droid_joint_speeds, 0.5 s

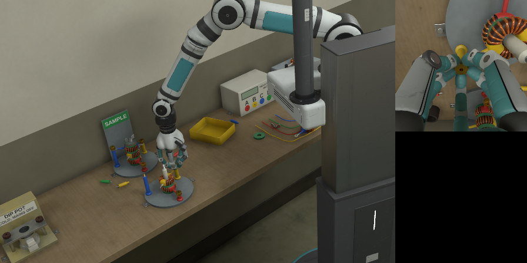R joints -68 64 81 0 34 14, 286 557 78, 1 0 -100, 59 81 0, 17, tips 0 -16 147, 16 -6 147, 10 13 147, -10 13 146, -15 -5 146. Torso joints 877. Base. Camera -1180 730 1078, 84 -16 -51, -27 -95 -14

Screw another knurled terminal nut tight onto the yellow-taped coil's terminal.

[0.00, 0.00, 0.00, 0.02, 0.00, 1.96, 0.99, 0.000, 0.000, 0.000, 0.000, 0.000, 0.000, 0.000, 0.000, 0.000, 0.000, 0.000, 0.000, 0.000, 0.000, 0.000, 0.000, 0.000, 0.000, 0.000]
